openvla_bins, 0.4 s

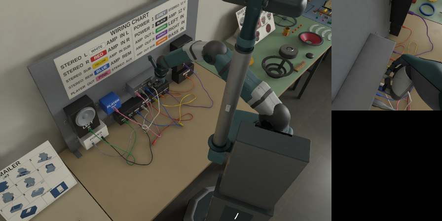R -92 -134 1583, -69 55 47, 59 5 80, 0, tips 13 38 105, 19 58 108, 6 45 63. Base. Camera 1326, 0 -64 -77

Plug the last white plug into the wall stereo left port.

135 133 124 128 128 128 0 128 123 131 127 132 131 128 128 128 128 128 128
